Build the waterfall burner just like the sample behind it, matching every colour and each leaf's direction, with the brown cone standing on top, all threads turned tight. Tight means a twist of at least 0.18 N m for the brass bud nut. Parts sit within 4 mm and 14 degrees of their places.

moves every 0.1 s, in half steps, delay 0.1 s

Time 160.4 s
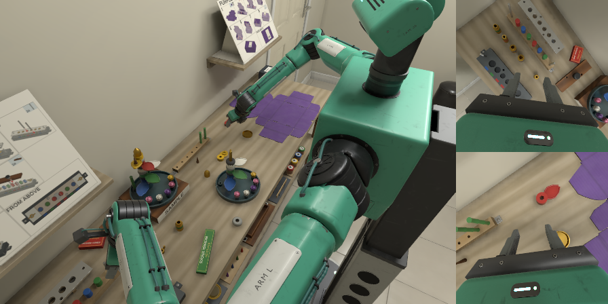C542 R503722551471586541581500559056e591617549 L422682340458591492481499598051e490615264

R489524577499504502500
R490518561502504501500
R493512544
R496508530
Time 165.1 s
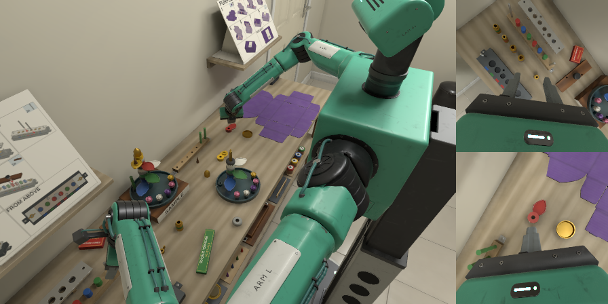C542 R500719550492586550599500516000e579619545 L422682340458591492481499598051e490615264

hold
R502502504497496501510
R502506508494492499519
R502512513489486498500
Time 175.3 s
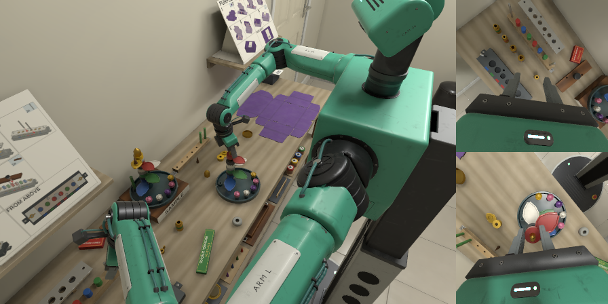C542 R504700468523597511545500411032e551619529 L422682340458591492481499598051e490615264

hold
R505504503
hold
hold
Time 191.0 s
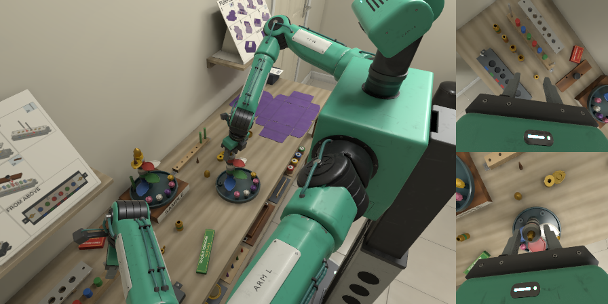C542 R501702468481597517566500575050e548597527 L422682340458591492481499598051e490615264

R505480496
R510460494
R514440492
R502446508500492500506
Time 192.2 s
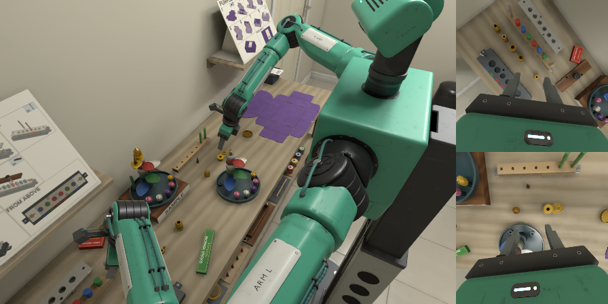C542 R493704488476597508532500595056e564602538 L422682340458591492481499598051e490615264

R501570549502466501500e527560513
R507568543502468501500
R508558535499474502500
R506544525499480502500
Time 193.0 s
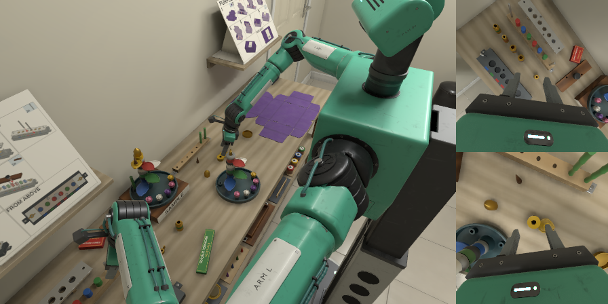C542 R492727503474597499494500600056e570616541 L422682340458591492481499598051e490615264

R503504502500498500500
hold
hold
hold
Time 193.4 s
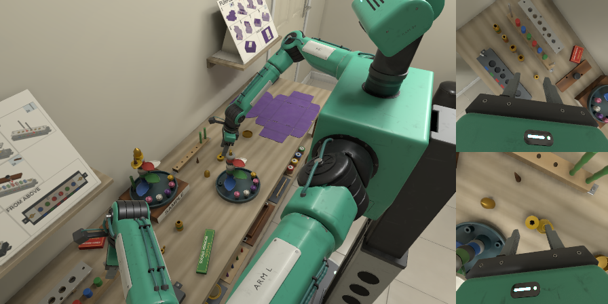C542 R493729504474597498492500600056e570616541 L422682340458591492481499598051e490615264

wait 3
R493508500500500500497
R484520500500500500494
R480530498499502502500
R479536500
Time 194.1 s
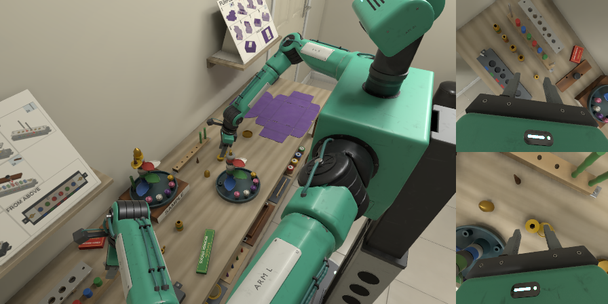C542 R490732504474597498492500600050e568618540 L422682340458591492481499598051e490615264

R488534500
R498528499
R503514499
hold
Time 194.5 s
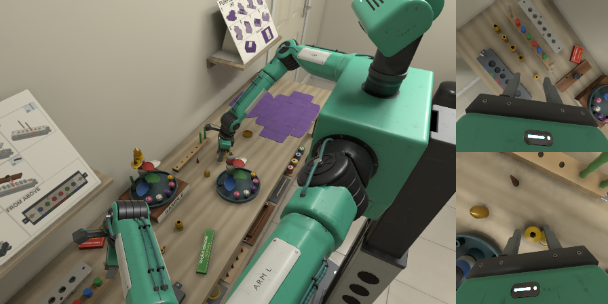C542 R488739504474597498493501600050e565624537 L422682340458591492481499598051e490615264

hold
R503498502500500500460
R503498502500500500460
R503498499500500500460
R503498499
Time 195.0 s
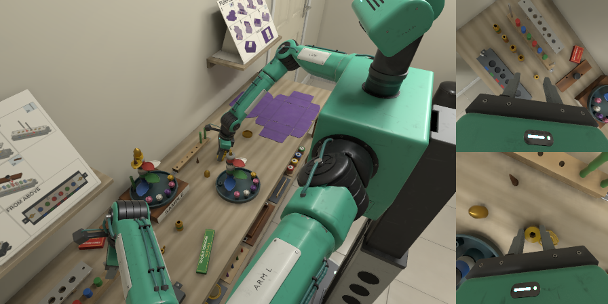C542 R487739504474597498493500600032e565624537 L422682340458591492481499598051e490615264

hold
hold
R502484501
R503466499500502500500
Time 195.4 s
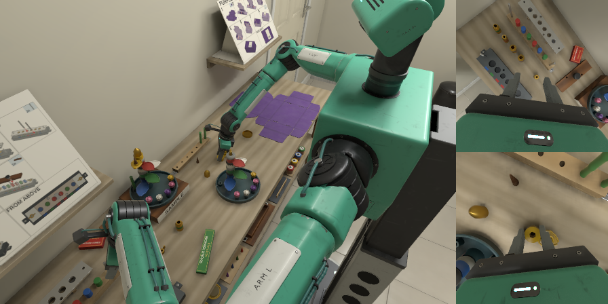C542 R488739504474597498493500600032e565624537 L422682340458591492481499598051e490615264

R502446492500512500500e499464506
R506436482500522500500e499462506
R506436478500530500500e504474505
R507442476500536500500e501480503 Le497504505
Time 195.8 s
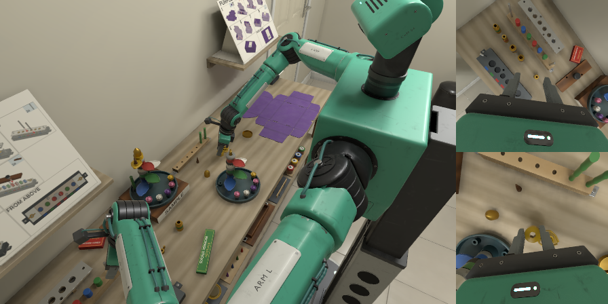C542 R488727502474597501504500600032e566617539 L422682340458591492481499598051e490615264

R506446474500538500500
R507448472500538500500
R506444474498538499500
R508446475498538499500
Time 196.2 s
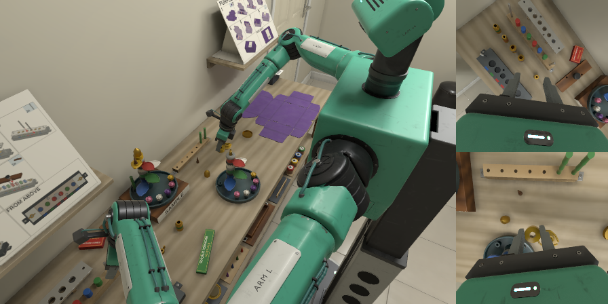C542 R489715496475596509533500594032e566613539 L422682340458591492481499598051e491616264

R506446474500538500500
R507446472500538500500
R507446472500536500500
R508448475501538498500e479476488 Le496502502
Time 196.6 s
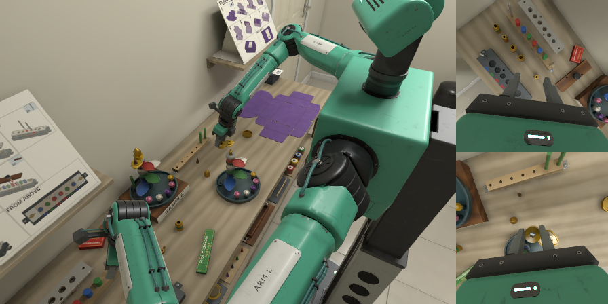C542 R490703490478596515559500581032e564609539 L422682340458591492481499598051e491616264

R508450475499538497500e478474487
R508450475500538500500
R509456477500538500500
R509462477500538500500
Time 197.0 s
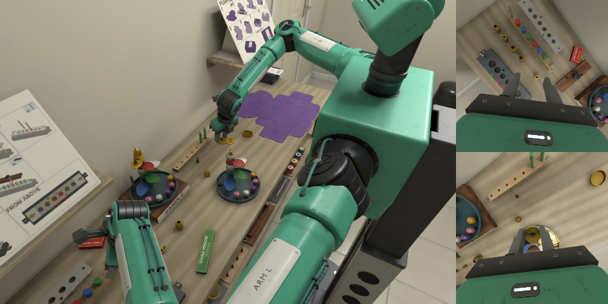C542 R491692484484596521580500561032e560604536 L422682340458591492481499598051e490615264

R506464478500536500500
R508468479500538500500
R509474480498538499500
R508478482498538499500
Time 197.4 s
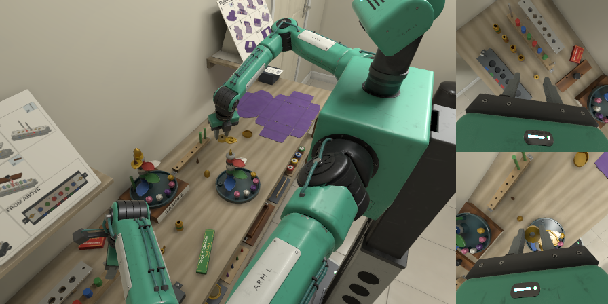C542 R492685479491596525594500535032e556601533 L422682340458591492481499598051e490615264

R507482483500538500500e478492482
R506486485500538500500
R505490487500536500500
R508494486500536500500
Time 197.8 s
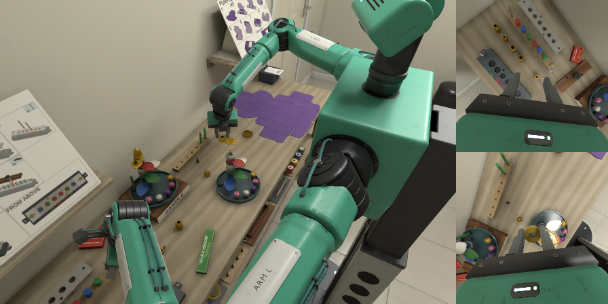C542 R493682476498597526600500507032e552600530 L422682340458591492481499598051e490615264

R509498489500538500500
R506502490500538500500
R507504488500538500500
R507504488500538500500
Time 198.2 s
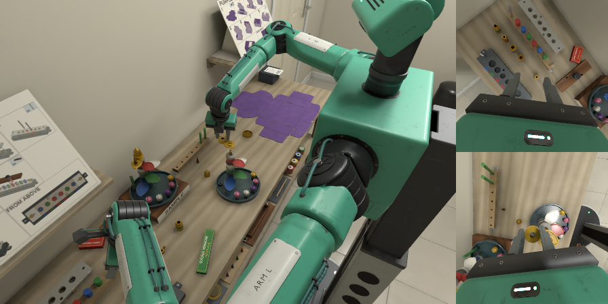C542 R494682473506597526598500478032e549602528 L422682340458591492481499598051e490615264

R506502490500538500500e491506492
R506502490500536500500e491504492
R507502488500538500500e491508492
R507502488500538500500e491510492
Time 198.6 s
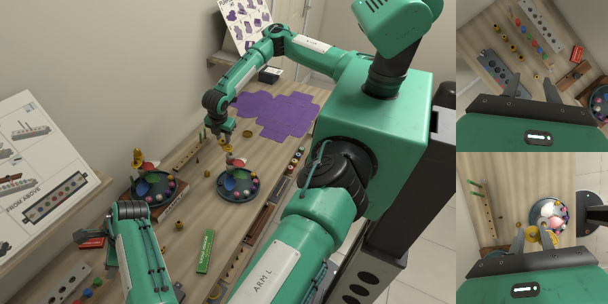C542 R495683470513596523587500451032e547604526 L422682340458591492481499598051e490616264

R507504488498538499500e492512493
R507504488498538499500
R507504488500538500500
R506502490500536500500
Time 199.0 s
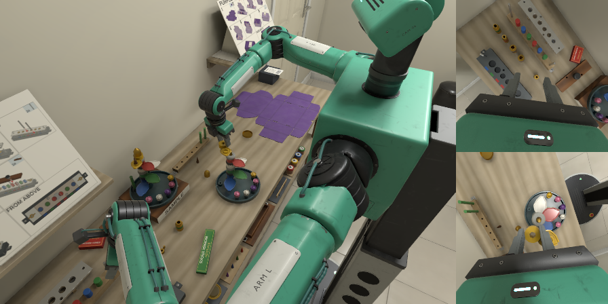C542 R496684467519597518569500428032e546606525 L422682340458591492481499598051e490615264

R506502490500532500500
R505502491500526500500
R506502494500520500500
R505500496500514500500
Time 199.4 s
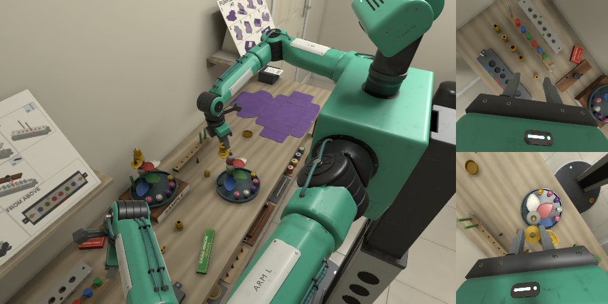C542 R497685465523596513551500414032e545608525 L422682340458591492481499598051e490615264

R504498498499510502500
R503498499499506502500
R503500499500504500500
hold
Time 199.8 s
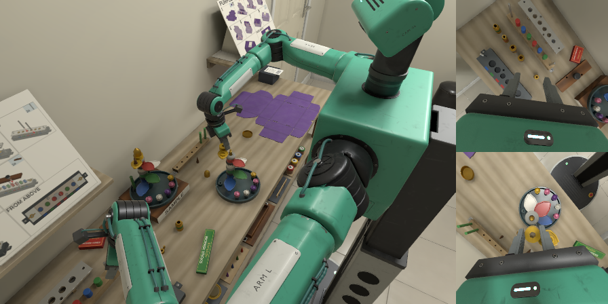C542 R497685465523597512545500411032e546609525 L422682340458591492481499598051e490615264

hold
hold
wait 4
R513498505
R524500510
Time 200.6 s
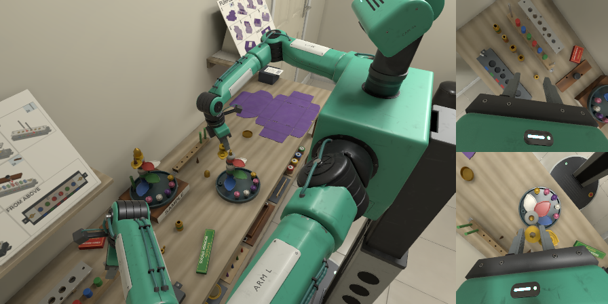C542 R497685464523597512545500411032e546609525 L422682340458591492481499598051e490615264

R535504516
R537510517500502500500
R526518511e511506509
R512524503e500506500
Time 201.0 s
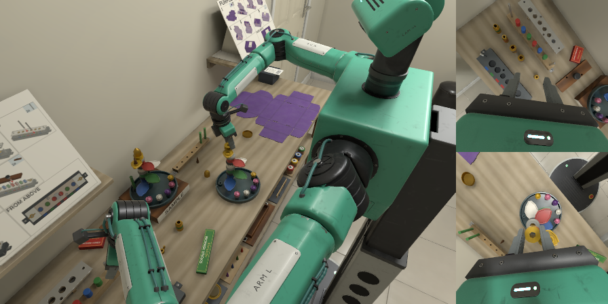C542 R503687467523597512544500410032e550610529 L422682340458591492481499598051e490615264

R504522500
R502516501
R502516501
R504518500
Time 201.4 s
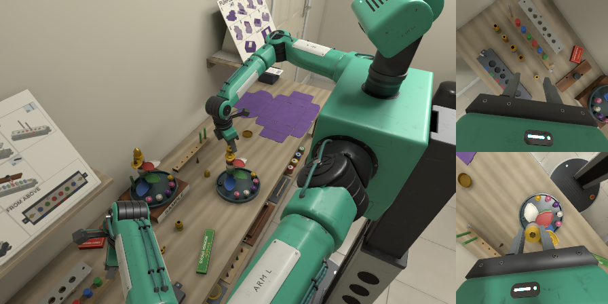C542 R504691468524596511544500410032e550611529 L422682340458591492481499598051e490615264

R504516500
R503514502
R503510502
hold
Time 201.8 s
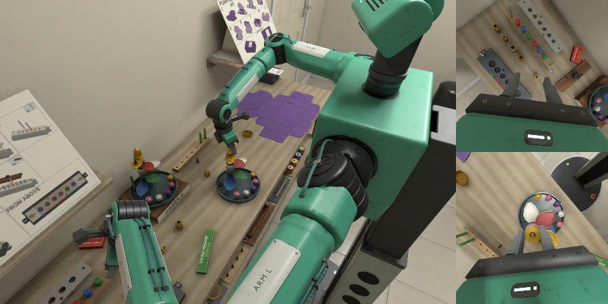C542 R504695468523597511544500410032e550613529 L422682340458591492481499598051e490615264

hold
hold
hold
R503500502500500500515
hold
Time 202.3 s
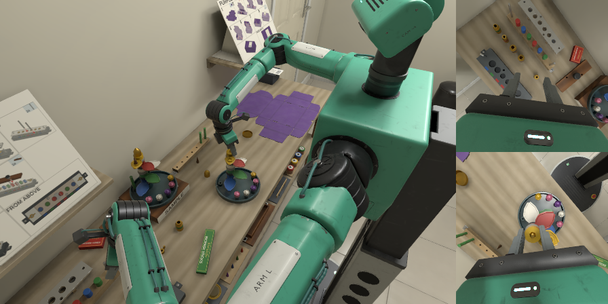C542 R504696468523597511544500410033e550614529 L422682340458591492481499598051e490615264

hold
R503498499
R501490498
R498476496
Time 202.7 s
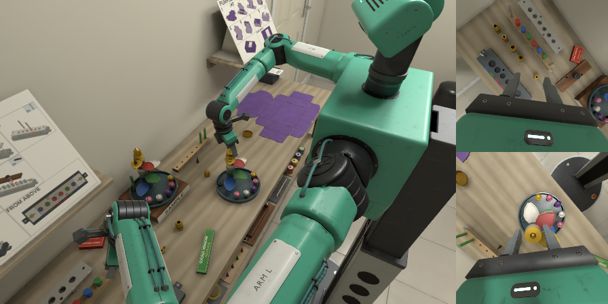C542 R504696468524597511544500410047e550614529 L422682340458591492481499598051e490615264

R489458496500498500500
R478440494499496502500
R461450500497488505500
R442488512495476509500e483490485
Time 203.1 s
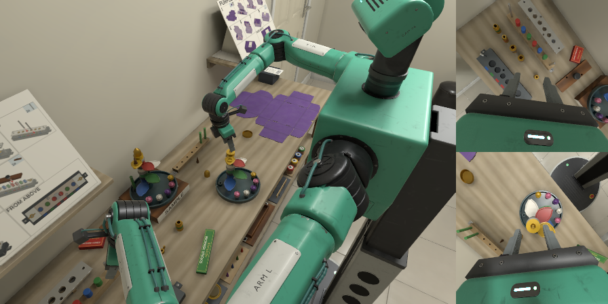C542 R500686467522597512546500411047e549610528 L422682340458591492481499598051e490615264

R434532522494468510500
R439566525494466510500
R447584522493466512500
R452588523491466511500
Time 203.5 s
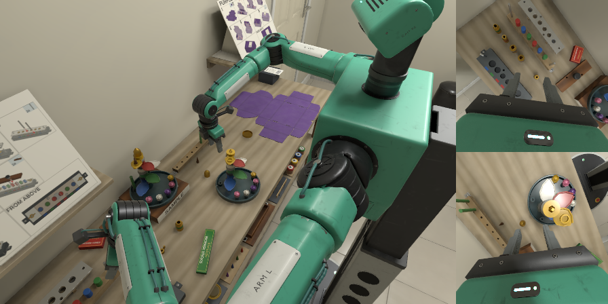C542 R486695471513599511566499425047e546612525 L422682340458591492481499598051e490615264

R454588519491464511500e491552483
R458594512489464510500e492550482
R471592511490468508500
R488580512493474508500
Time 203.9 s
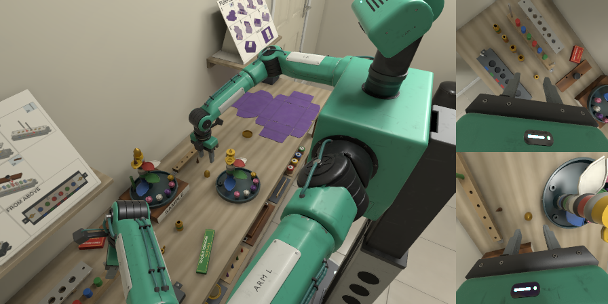C542 R475715474505600505583499444047e544623522 L422682340458591492481499598051e490615264

R500564512494480506500
R506548510495486504500
R506532506495490504500
R504522505496492502500
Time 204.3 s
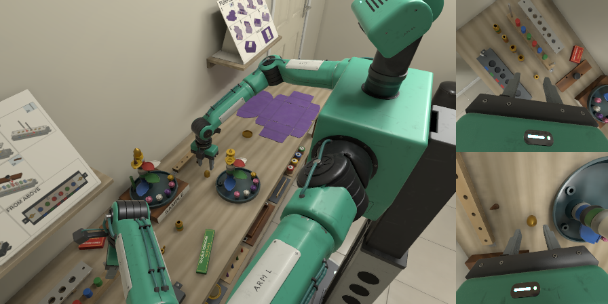C542 R474728476501600501590500457047e546632521 L422682340458591492481499598051e490615264

R502512504
R502506501499498502500
hold
R504500500
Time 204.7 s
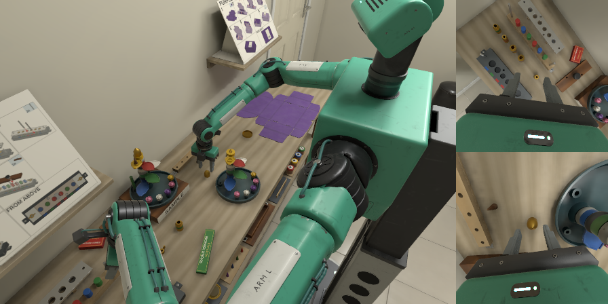C542 R474731476500600500591500460047e547635521 L422682340458591492481499598051e490615264

hold
hold
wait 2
R503510502500500500497
R505522503500500500495
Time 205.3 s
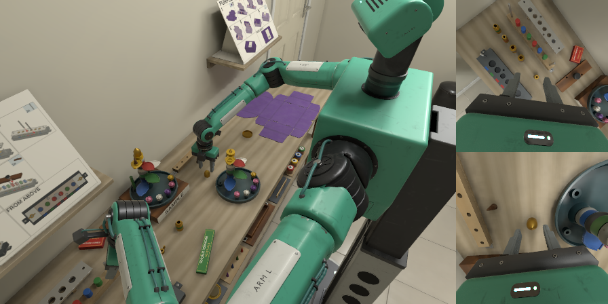C542 R475731476500600500591500459046e547635521 L422682340458591492481499598051e490615264

R505532503e494516487
R503536502
R503532499
R502526501
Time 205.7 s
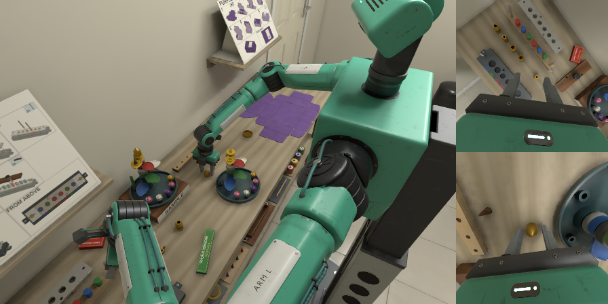C542 R475739477500600500591500459042e546638519 L422682340458591492481499598051e490615264

R502512501
R503502502
hold
R502498501500500500495
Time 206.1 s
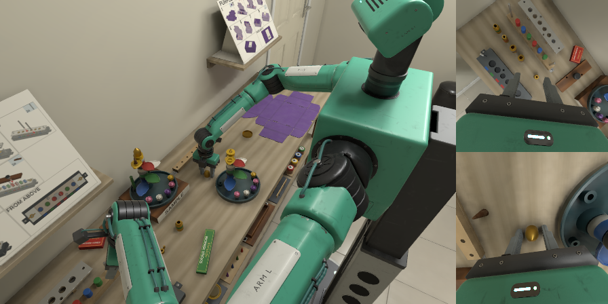C542 R475741477500600500591500459042e546640518 L422682340458591492481499598051e490615264

hold
R503498499
R504498500500500500495
hold
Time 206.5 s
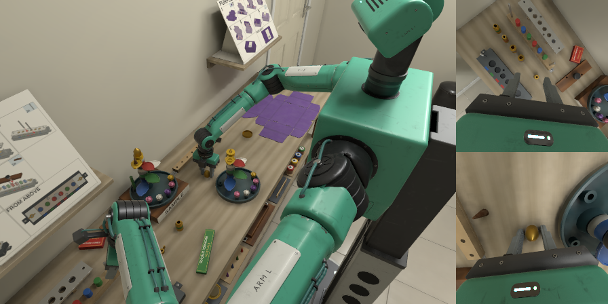C542 R475741477500600500591500460032e546641518 L422682340458591492481499598051e490615264

R502498501500500500495
hold
R503498499500500500495
hold
R503498499500500500495
hold
